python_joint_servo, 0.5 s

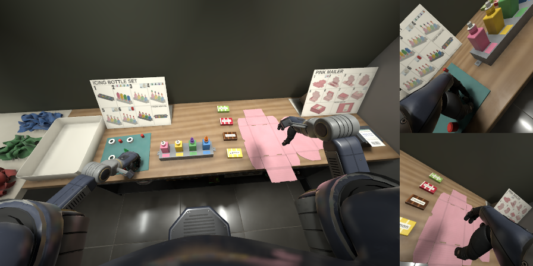R joints 97 49 -77 116 43 -81 19, 410 -401 217, 0 0 -100, 97 -26 0, 68, tips 15 5 125, 24 88 125, 6 89 125, -10 41 66, -21 39 60. L joints 99 56 -122 98 48 -33 1, 398 311 22, 0 0 -100, -96 30 0, 5, tips 15 -32 124, 16 -60 125, 6 -44 71, -10 -40 63, -21 -39 57. Torso joints 721. Base. Camera 104 -5 711, 57 -4 -82, -7 -100 0
right.servo_j([1.694, 0.863, -1.347, 2.028, 0.747, -1.412, 0.333])
right.gripper.move(0.068)
right.move_thumb(0.015, 0.005, 0.125)
right.move_index(0.024, 0.088, 0.125)
right.move_middle(0.006, 0.089, 0.125)
right.move_ring(-0.010, 0.041, 0.066)
right.move_little(-0.021, 0.039, 0.060)
left.servo_j([1.721, 0.975, -2.125, 1.718, 0.841, -0.569, 0.012])
left.gripper.move(0.005)
left.move_thumb(0.015, -0.032, 0.124)
left.move_index(0.016, -0.060, 0.125)
left.move_middle(0.006, -0.044, 0.071)
left.move_ring(-0.010, -0.040, 0.063)
left.move_little(-0.021, -0.039, 0.057)
torso.move(0.721)
base.move(0.000, 0.000, 0.000)

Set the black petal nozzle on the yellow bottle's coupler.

right.servo_j([1.693, 0.864, -1.347, 2.026, 0.747, -1.412, 0.333])
right.move_thumb(0.015, 0.006, 0.124)
right.move_index(0.024, 0.089, 0.125)
left.servo_j([1.662, 0.987, -1.987, 1.912, 0.772, -0.798, 0.174])
left.gripper.move(0.000)
left.move_thumb(0.016, -0.039, 0.122)
left.move_index(0.016, -0.054, 0.123)
left.move_middle(0.006, -0.044, 0.066)
left.move_ring(-0.010, -0.041, 0.057)
left.move_little(-0.021, -0.040, 0.053)
